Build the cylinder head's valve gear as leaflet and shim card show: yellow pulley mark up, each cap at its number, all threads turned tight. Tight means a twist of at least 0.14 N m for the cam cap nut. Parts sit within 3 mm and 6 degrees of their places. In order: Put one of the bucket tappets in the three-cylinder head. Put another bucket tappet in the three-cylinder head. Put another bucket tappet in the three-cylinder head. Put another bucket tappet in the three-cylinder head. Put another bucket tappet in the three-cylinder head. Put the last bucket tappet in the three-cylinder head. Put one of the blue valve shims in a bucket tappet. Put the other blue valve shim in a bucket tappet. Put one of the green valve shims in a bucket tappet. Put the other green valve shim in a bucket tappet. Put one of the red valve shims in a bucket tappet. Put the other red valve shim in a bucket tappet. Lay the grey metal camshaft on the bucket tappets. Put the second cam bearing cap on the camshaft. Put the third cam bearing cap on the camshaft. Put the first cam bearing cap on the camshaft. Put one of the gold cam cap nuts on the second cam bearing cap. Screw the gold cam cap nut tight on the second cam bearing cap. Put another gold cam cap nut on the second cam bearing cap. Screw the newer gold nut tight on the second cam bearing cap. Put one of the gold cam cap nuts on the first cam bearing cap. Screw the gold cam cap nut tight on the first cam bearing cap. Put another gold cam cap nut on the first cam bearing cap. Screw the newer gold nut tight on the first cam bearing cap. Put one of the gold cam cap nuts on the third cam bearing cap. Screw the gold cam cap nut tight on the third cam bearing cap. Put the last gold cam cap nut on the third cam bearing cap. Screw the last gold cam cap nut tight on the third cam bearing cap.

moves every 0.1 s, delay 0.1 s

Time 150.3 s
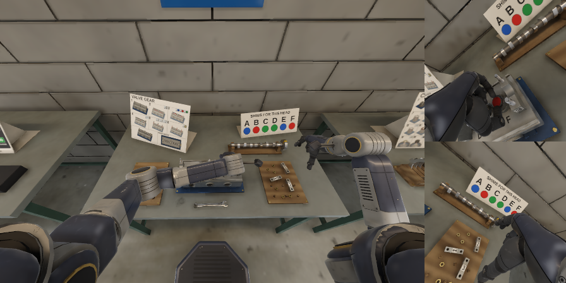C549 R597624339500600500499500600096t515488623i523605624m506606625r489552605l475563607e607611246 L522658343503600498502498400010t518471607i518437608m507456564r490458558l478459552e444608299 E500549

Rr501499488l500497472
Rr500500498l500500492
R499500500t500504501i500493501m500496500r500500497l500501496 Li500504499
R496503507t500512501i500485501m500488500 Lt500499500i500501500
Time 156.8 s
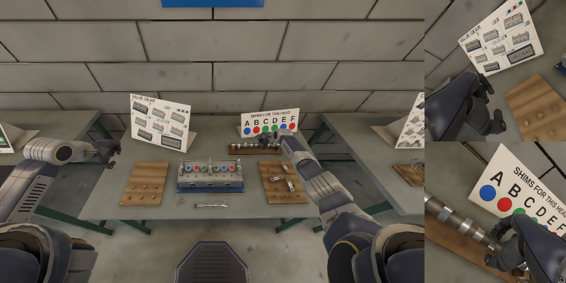C549 R579674394501600500498500600037t515520624i523572625m506572625r490540566l479539559e586605292 L399625333500600500502500400020t517478606i517428608m506457574r490460566l478461560e381594233 E500549

Rt500504500i500495500m500495500
Rt500504500i500495500m500495500
Rt500504500i500495500m500495500
Rt500504500i500499500m500495500
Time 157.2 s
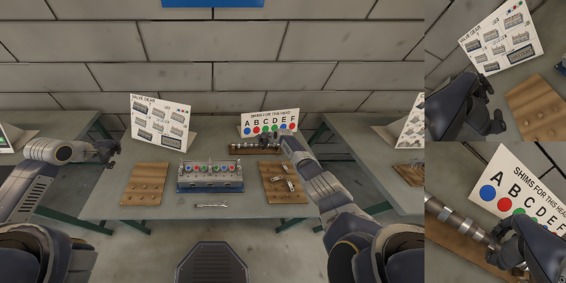C549 R579674394501600500498500600026t515525624i524566626m506566625r490540566l479539559e586605292 L399625333500600500502500400020t517478606i517428608m506457574r490460566l478461560e381594233 E500549

Rt500505500m500495500
Rt499500500m500495500
Rt500506499i500495499m500498499
Rt502516495i499489497m499493496r500501498l500500498
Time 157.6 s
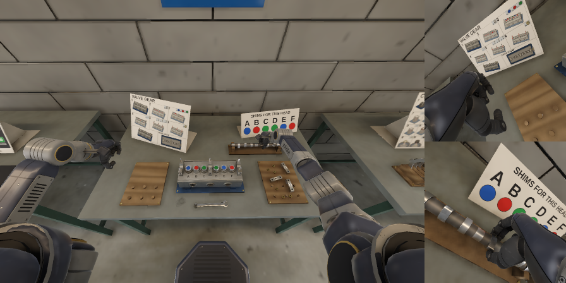C549 R579674394501600500498500600021t515527625i524566626m507561626r490540566l479539559e586605292 L399625333500600500502500400020t517478606i517428608m506457574r490460566l478461560e381594233 E500549

Rt503526491i498485496m499489494r500500497
R499495498t504526490i498485495m499487494r500500497l500500497
R499487499i497485495m499487494r500500497
R500477499i497484494m499486494r500500497l501501498
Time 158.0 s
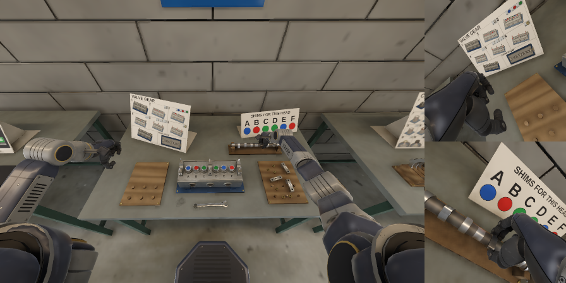C549 R579674394501600499498501600015t514532623i524563626m506561625r490540563l479539557e586605292 L399625333500600500502500400020t517478606i517428608m506457574r490460566l478461560e381594232 E500549

R500466500r500500497l501501498
R498454497t504525490m500487493r500500497l500501498e514490497
R495440491e518490494
R490441482m500488494r500501497l500500498e518495489
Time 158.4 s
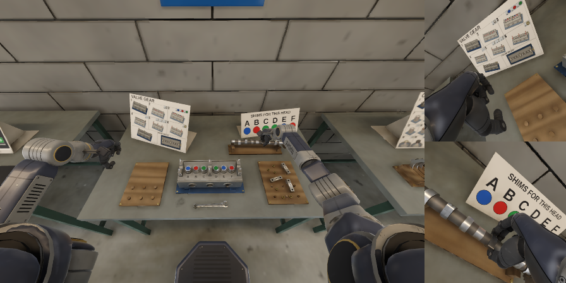C549 R578665392501600499498501600015t515531624i523564626m506560625r491540560l479540554e589604289 L399625332500600500502500400020t517478606i517428608m506457574r490460566l478461560e381594231 E500549

R485449472e516501484
R480460463l500501498e513506480
R477464459e510508479
R472469459i498484495r499501499l500501499e505509482
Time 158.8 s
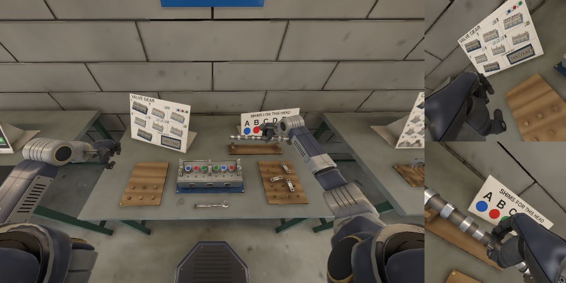C549 R573646382501600500499500600015t515531624i523564626m507560625r491541557l479541552e597606281 L399625332500600500502500400020t517478606i517428608m506457574r490460566l478461560e381594232 E500549

R467473461e501508487
R461478464e497507494
R456482469t503526490i498484494r500502500e493506500
R452487473e490505506
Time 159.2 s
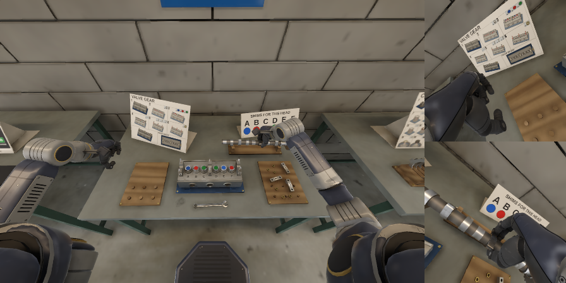C549 R560637365501600500499500600015t515531624i523564626m507560625r490542556l478542551e597611274 L399625333500600500502500400020t517478606i517428608m506457574r490460566l478461560e381594232 E500549

R450490476e487503512
R449492478e485503516
R449492479e482501519
R449493480e480500521
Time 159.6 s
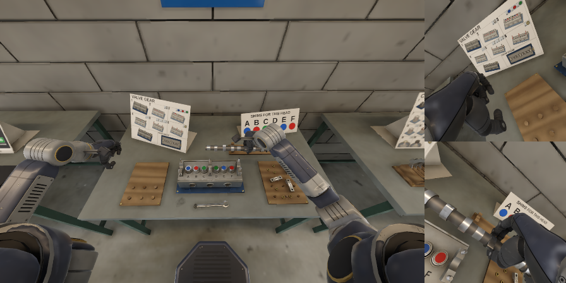C549 R539635355501600500498500600015t515531624i523563626m507560625r490543556l478542551e592613277 L399625333500600500502500400020t517478606i517428608m506457574r490460566l478461560e381594232 E500549

R450493480e477499522
R453495480e477499520
R459498483e478499517
R469505487e483501510
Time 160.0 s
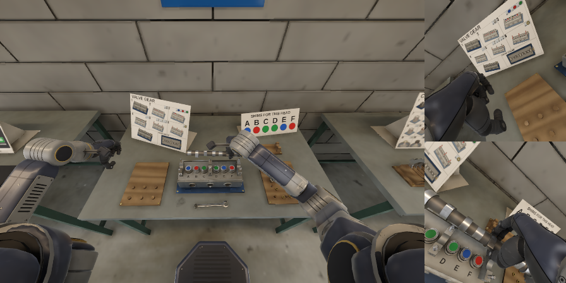C549 R517635346501600500498500600015t515531624i523563626m507560625r490543556l478542551e582614285 L399625333500600500502500400020t517478606i517428608m506457574r490460566l478461560e382594232 E500549

R481513491e489504502
R491516494e496506496
R498515497e500506493
R501509499e501503495 L502498498
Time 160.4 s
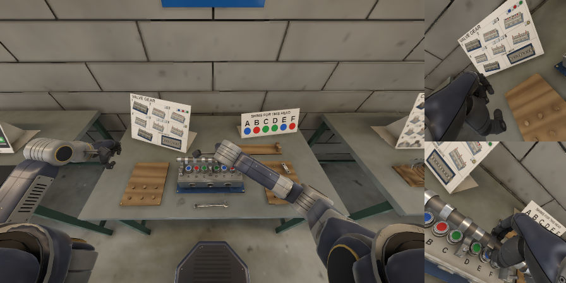C549 R507642343501600499498501600015t515531624i523563626m507560625r490543556l478542551e576616286 L399626333500600500502500400020t517478606i517428608m506457574r490460566l478461560e382594232 E500549

Re502501499
R501495498
hold
hold
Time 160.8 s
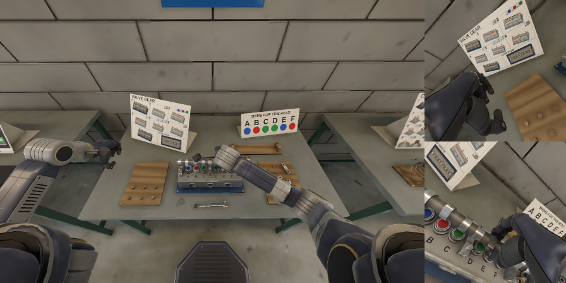C549 R507646343501600499498501600015t515531624i523563626m507560625r490543556l478542551e576618284 L399626333500600500502500400020t517478606i517428608m506457574r490460566l478461560e382594232 E500549

hold
hold
R501493498
hold
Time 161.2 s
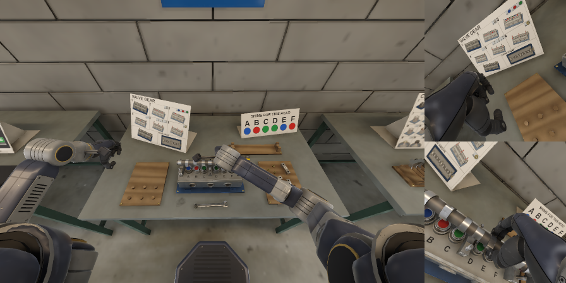C549 R507647343501600499498501600015t515531624i523563626m507560625r490543556l478542551e576618284 L399626333500600500502500400020t517478606i517428608m506457574r490460566l478461560e382594232 E500549

R501493498
hold
hold
R502497498499499501500
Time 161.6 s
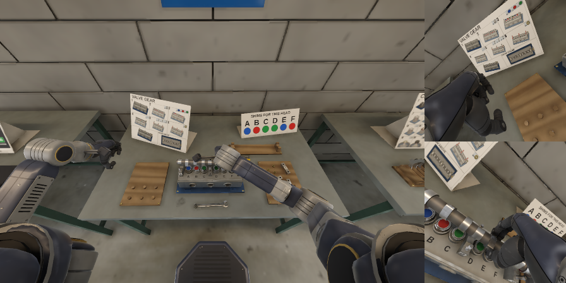C549 R507646342501600499498501600015t515531624i523563626m507560625r490543556l478542551e576618284 L399626333500600500502500400020t517478606i517428608m506457574r490460566l478461560e382594232 E500549

R502501498498497502500
R503503498498497502500
R502503499499497501500e505501497
R501504498e503501499
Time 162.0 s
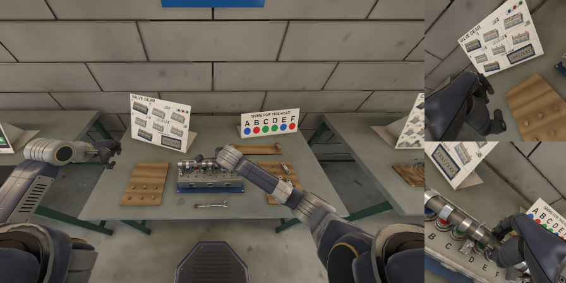C549 R508649342499600497495503600015t515531624i523563626m507560625r490543556l478542551e577618282 L399626333500600500502500400020t517478606i517428608m506457574r490460566l478461560e382594232 E500549

R501504498e502501498
R501503498e501501498
R501502499e501500499
Re501500500
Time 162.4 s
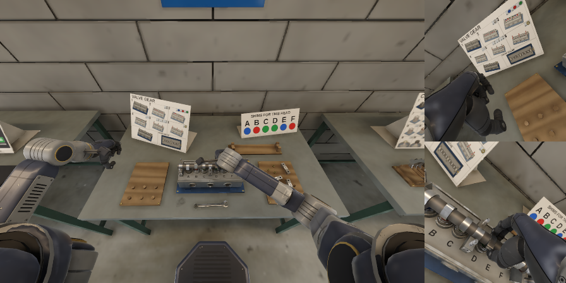C549 R508654342499600497493503600015t515531624i523563626m507560625r490543556l478542551e578619280 L399625333500600500502500400020t517478606i517428608m506457574r490460566l478461560e382594232 E500549

hold
hold
R501501498t501513496i499492498m499494497
Rt500501500i500500501m500499500
Rt500499500i500502500m500502500
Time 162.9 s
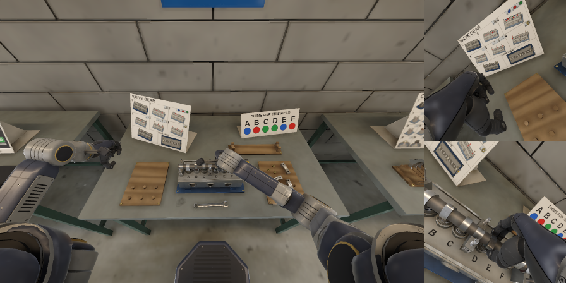C549 R508654343499600497493503600015t515531624i523563626m506559625r490543556l478542551e578620280 L399625333500600500502500400020t517478606i517428608m506457574r490460566l478461560e382594232 E500549

Rt500497500i500502500m500503500
Rt500496499i500503499m500504499
Rt500492500i500507499m500509500r500499502l500499501
Rt500489500i500512499m500513500r500498506l500500503
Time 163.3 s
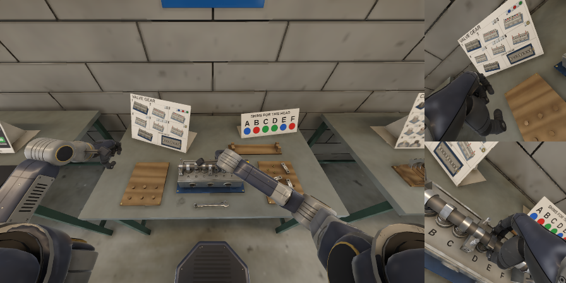C549 R508654343499600497494503600022t515528624i524566626m506563625r490543556l478542551e578620280 L399626333500600500502500400020t517478606i517428608m506457574r490460566l478461560e382594233 E500549

Ri500508500r500499504l500499503
Rr500497504l501497504
R501499499r500499504l501498504
R501494499r500499504l501499503
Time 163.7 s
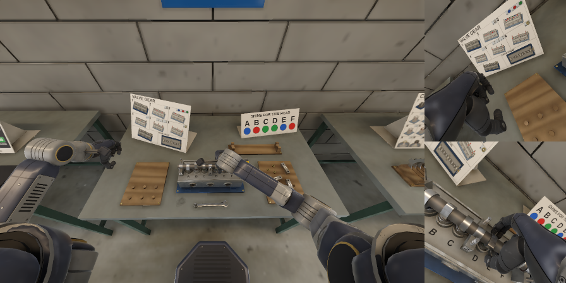C549 R508654343499600497493503600043t515518624i524577626m506576625r490541561l478540555e578620280 L399625333500600500502500400020t517478606i517428608m506457574r490460566l478461560e382594233 E500549

R501486499r500500502
R501475499r500500502l500500502e501491513
R501465499e501487519
R501464499e500487518
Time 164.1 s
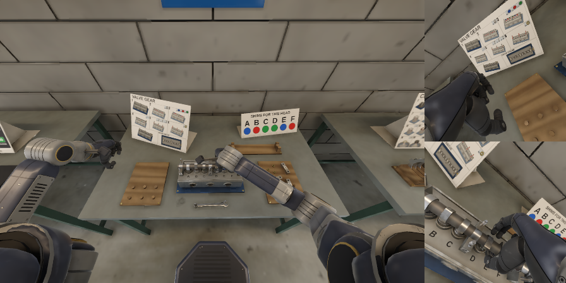C549 R508649343499600497493503600044t515517624i524577626m506576625r490540565l479539558e578618283 L399625333500600500502500400020t517478606i517428608m506457574r490460566l478461560e382594233 E500549

R501472499
R501483499
R501493499
hold
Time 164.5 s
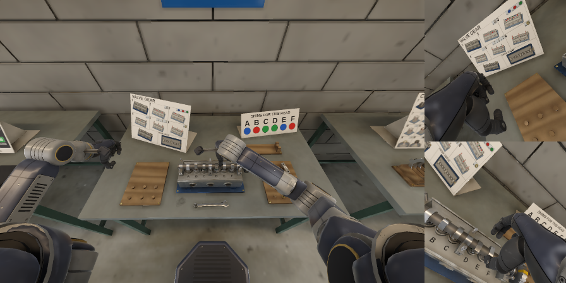C549 R508637343499600497494503600044t515517624i524577626m506576625r490540566l479539559e578614289 L399625333500600500502500400020t517478606i517428608m506457574r490460566l478461560e382594233 E500549

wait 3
R501500499
hold
R501500499
hold
hold
Rt500499501i500501500
Rt500493501i498508501m499491497
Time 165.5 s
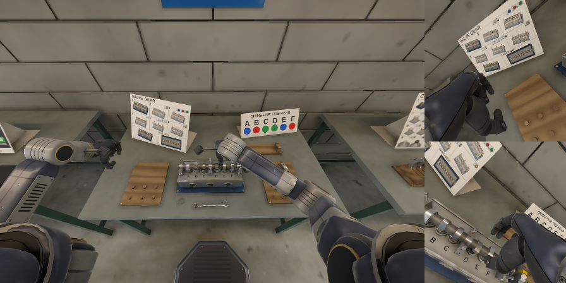C549 R508636343499600497493503600044t515517624i524577626m506576625r490540566l479539559e578614289 L399625333500600500502500400020t517478606i517428608m506457574r490460566l478461560e382594233 E500549

Rt500483502i495519501m498475480
Rt500476499i493523499m499469459
Rt501479498i494519497m501479461
Rm501493476
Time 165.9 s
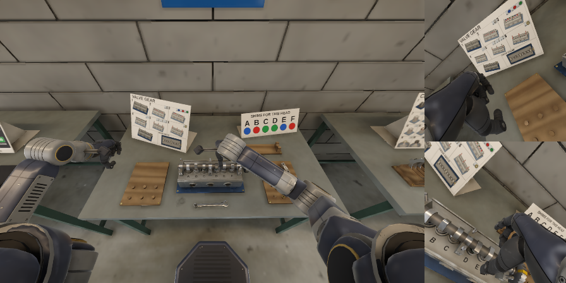C549 R508636343499600497494503600061t515496625i518599626m505546593r490540566l479539559e578614289 L399625333500600500502500400020t517478606i517428608m506457574r490460566l478461560e382594233 E500549

Rm501500489
Rm501501494
Rt500499500
Rm500500498
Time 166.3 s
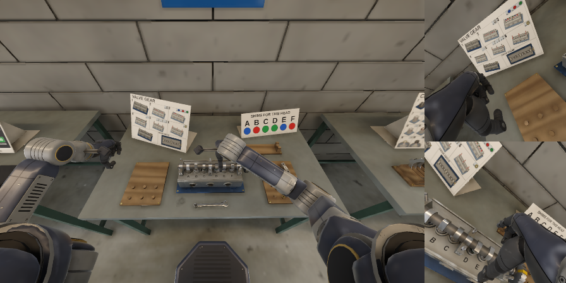C549 R508636343499600497493503600071t516488623i516604624m507544575r490540566l479539559e578614289 L399625333500600500502500400020t517478606i517428608m506457574r490460566l478461560e382594233 E500549

hold
R506500500t499508501i499492501
R515499501500499500500t499507502i499494502
R528499502t500514504i500489503m500500498r500500498l500500499
R541498504500498500500t500503500i500501499m500499500r499500500l501500500e525502479
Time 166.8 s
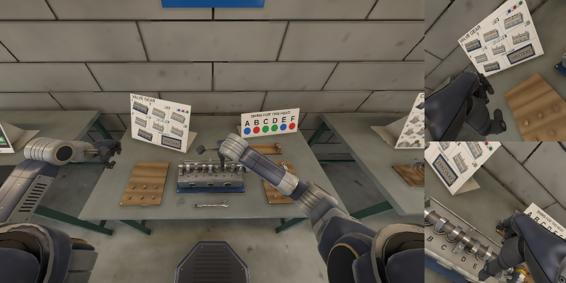C549 R511636343499600497493503600062t515493624i515596626m506544574r490540566l479539559e580614287 L399625333500600500502500400020t517478606i517428608m506457574r490460566l478461560e382594233 E500549

R549499505500497500500t500500499m500500501r500500501l500500501e529502474
R552501506501497500500t500498498i500505498r500500501l500500501e527502471
R553504506501497500500t500501499i500505498e524502469
R553506506501497500500e521501469
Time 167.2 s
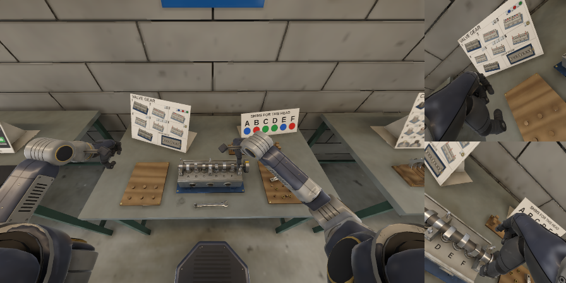C549 R530637346499600497489503599056t515497625i515593627m506544574r490540566l478539560e591615276 L399625333500600500502500400020t517478606i517428608m506457574r490460566l478461560e381594233 E500549

R553509505500497500500i500506498
R552512505500498500500t500512501i500497500m500500498r500500498l501500499
R551515506501498500500t500501500i500506498m500500499r500500499l501500500
R550518506501497500500t500498500i500505498m500499500e510498479
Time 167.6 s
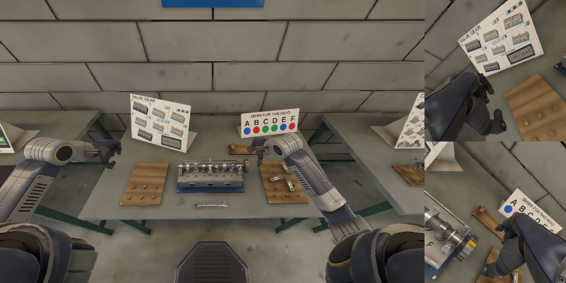C549 R553641349499600498485502599051t515502624i515592627m506544574r490540566l479539560e598616263 L399625333500600500502500400020t517478606i517428608m506457574r490460566l478461560e381594233 E500549

R550519506501497499500i500507498m500500501r500500501e510496483
R550520505501498499500i500505498e508496486
R549520505501498500500e507496490
R549520505501497500500e507495495
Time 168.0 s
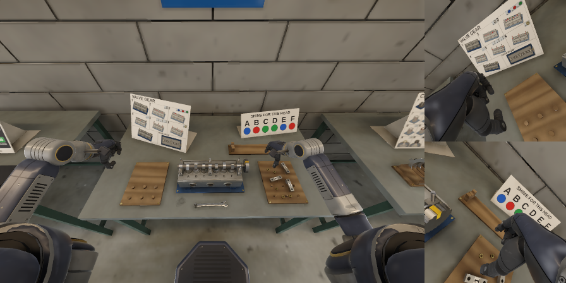C549 R575649352500600499481501598053t515500625i515593627m506544574r490540566l479539560e602615255 L399625333500600500502500400020t517478606i517428608m506457574r490460566l478461560e381594233 E500549

R549520505t500505500i500503499e507494499
R548520505501498500500t500517500i500491501m500500497r500500497l500500498e506493502
R541521505501498499500t501527499i501479501l500500497
R530523503501498499500t500493500i500510498m500500501r500500501l500500501
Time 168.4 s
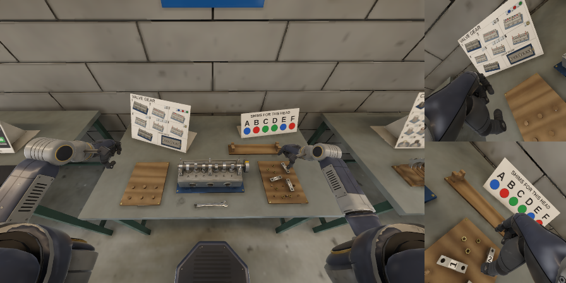C549 R596658355499600500478500597045t515506625i515589628m506544573r490540566l479539559e605612253 L399625333500600500502500400020t517478606i517428608m506457574r490460566l478461560e381594233 E500549

R518523501i499517497r500500502l500500502
R508521500t500503500i499497497
R501515499t500511499i500485498
R500506499500500500500t500503499i500496498
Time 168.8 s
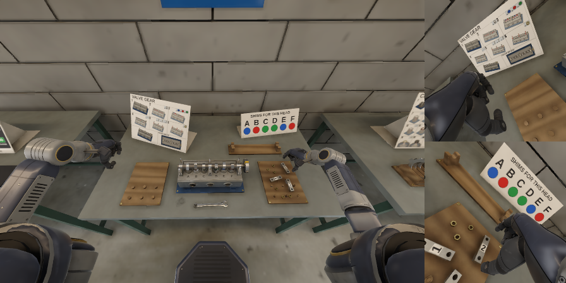C549 R605669357500600500476500597045t515506625i515589627m506544574r490540566l479539560e604613255 L399625333500600500502500400020t517478606i517428608m506457574r490460566l478461560e381594233 E500549

Rt500486499i500514499
R500499499t500485500i500515500
Rt500490500i500509500
hold
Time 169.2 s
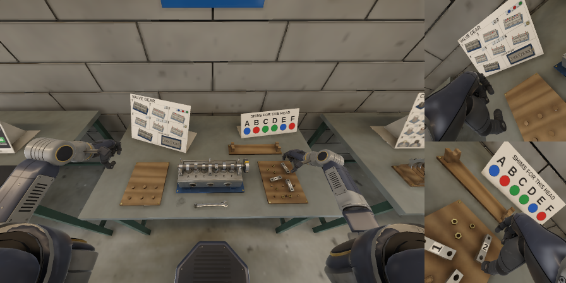C549 R605670357500600500476500597049t515503625i515591626m506544574r490540566l479539560e604613256 L399625333500600500502500400020t517478606i517428608m506457574r490460566l478461560e381594233 E500549

hold
R499499499
hold
R499499499
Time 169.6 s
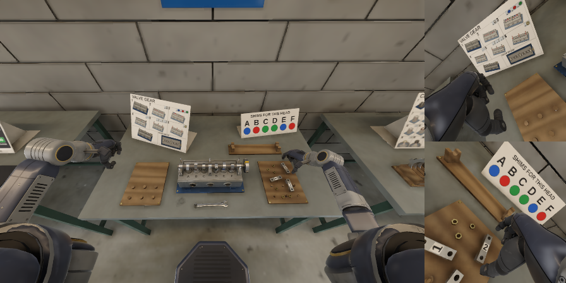C549 R605670357500600500476500597055t515499625i515594626m506544574r490540566l479539560e604613255 L399625333500600500502500400020t517478606i517428608m506457574r490460566l478461560e381594233 E500549

hold
hold
R500508500
R499516500
R499519499
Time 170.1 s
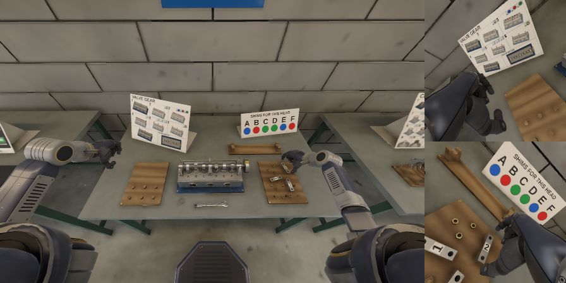C549 R605673357500600500476500597055t515499625i515594626m506544574r490540566l479539560e603614256 L399625333500600500502500400020t517478606i517428608m506457574r490460566l478461560e381594233 E500549

R500516499
R500509499
hold
R500500499
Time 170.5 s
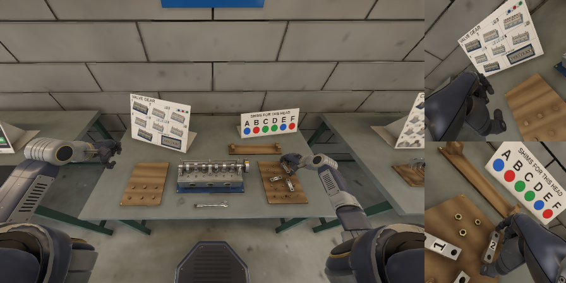C549 R605678357500600500476500597055t515499625i515594626m506544574r490540566l479539560e601615257 L399625333500600500502500400020t517478606i517428608m506457574r490460566l478461560e381594233 E500549

hold
Rt500503500i500497500
Rt500504500i500496500
Rt500504500i500496500
Rt500504500i500496500
Rt500504500i500496500
Rt500504500i500496500
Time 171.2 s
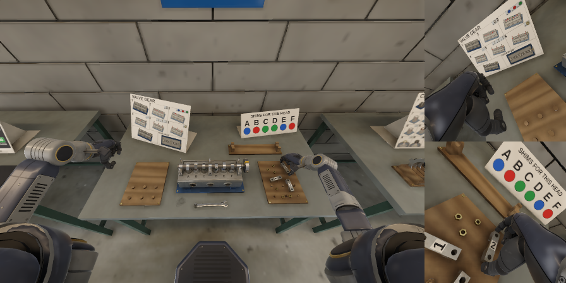C549 R605679357500600500476500597047t515504625i515588626m506544574r490540566l479539560e601615257 L399625333500600500502500400020t517478606i517428608m506457574r490460566l478461560e381594233 E500549

Rt500504500i500496500
R500499499t500501500i500499500
Rt500505500i500495500m500500499r500500499l500500499
Rt500509500i501491500m500500497r500500497l501500497
R500498499t500511500i501489500
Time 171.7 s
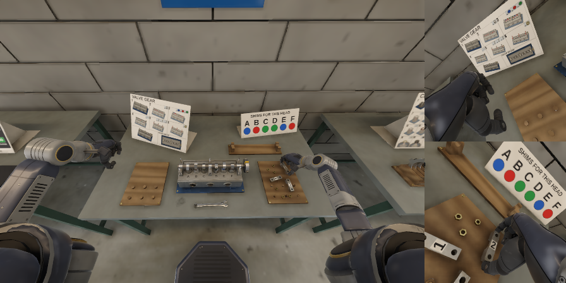C549 R605678357500600500476500597044t515506624i515586626m506544574r490540565l479539559e601615257 L399625333500600500502500400020t517478606i517428608m506457574r490460566l478461560e381594233 E500549

R500492499m500500497r500500497l501501497e505496500
R499484499t501512499i501488499m500500497r500500497l501500497
R494477498m500500497r500500497l500500498
R486473497500501500500t501512500m500500497r500500497l500500498
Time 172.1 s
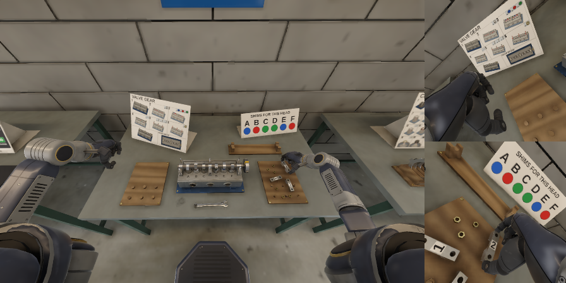C549 R604674357500600500476500597043t515507624i515585625m506544570r490540561l479539555e603614256 L399625333500600500502500400020t517478606i517428608m506457574r490460566l478461560e381594233 E500549

R474472496500502500500
R464472495500502500500i500489500m500500497r500501497l500501498
R458473494500502500500e498502497
R457473494499503500500m500500497l500501498
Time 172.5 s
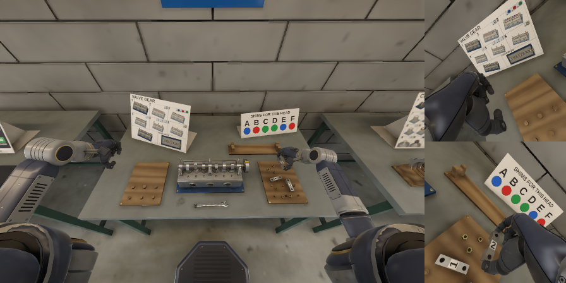C549 R592662355500600501478500598043t515507625i515585625m506544566r490541558l479540553e602615253 L399625333500600500502500400020t517478606i517428608m506457574r490460566l478461560e381594233 E500549

R457473494499503501500r499501499
R457473495500502501500
R457473494500502500500m500501498r500501499l500501499
R457474494500503500500e497499516
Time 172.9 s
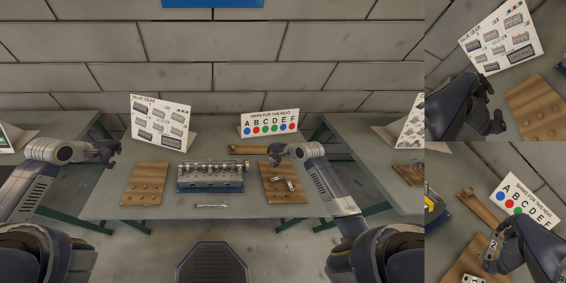C549 R573650353500600500482500598042t515507625i515585626m506544564r490541557l478541551e601617254 L399625333500600500502500400020t517478606i517428608m506457574r490460566l478461560e381594233 E500549

R456475494500503500500e497498520
R455476494500502500500r500501499e495497524
R454478494500502500500e492497527
R453481494500503500500e489497530
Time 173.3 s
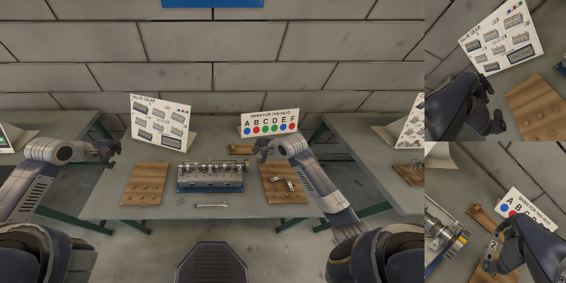C549 R553639350500600500486500599043t515507625i515585626m506545562r490542556l478542551e599616262 L399625333500600500502500400020t517478606i517428608m506457574r490460566l478461560e381594233 E500549

R452485493500503501500e486497531
R451489493500503501500e482496533
R451492493500503500500e478495534
R450494493500503500500e474494533
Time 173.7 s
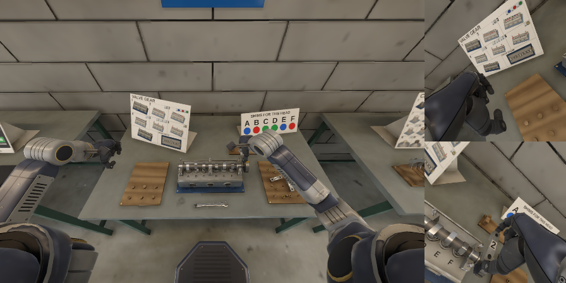C549 R531633348500600500491500600043t515507625i515585626m506545562r490543556l478542551e592615275 L399625333500600500502500400020t517478606i517428608m506457574r490460566l478461560e381594233 E500549

R450496493500503500500e471494532
R451497493500503500500e468494530
R454498493500503500500e467493527
R458500494
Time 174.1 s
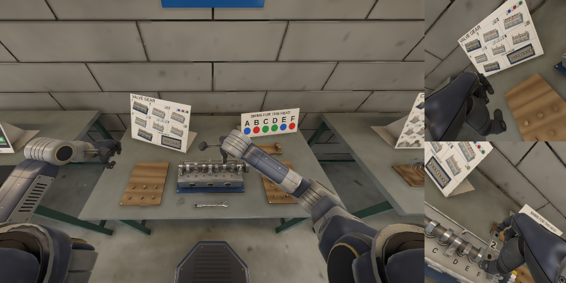C549 R510632345500600500496500600043t515507625i515585626m506545562r490543556l478542551e580612289 L399625333500600500502500400020t517478606i517428608m506457574r490460566l478461560e382594233 E500549

R468506495500501501500
R480512496500501501500
R491516497
R498516498
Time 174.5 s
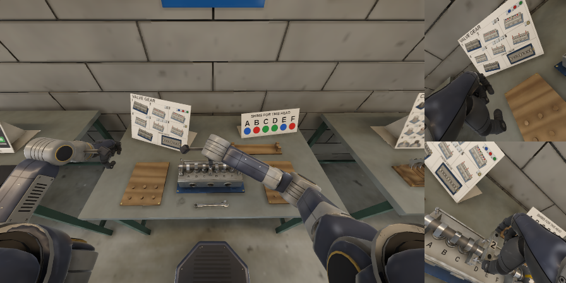C549 R497636343500600500498500600043t515507625i515585626m506545562r490543556l478542551e569611295 L399625333500600500502500400020t517478606i517428608m506457574r490460566l478461560e382594233 E500549

R501510499
hold
hold
hold
hold
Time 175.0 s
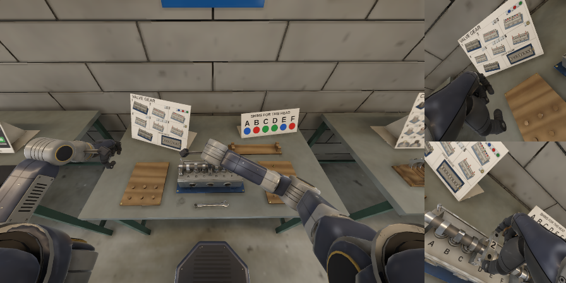C549 R497639343500600500498500600043t515507625i515585626m506545562r490543556l478542551e569613293 L399625333500600500502500400020t517478606i517428608m506457574r490460566l478461560e382594233 E500549

hold
R503499499
hold
hold
hold
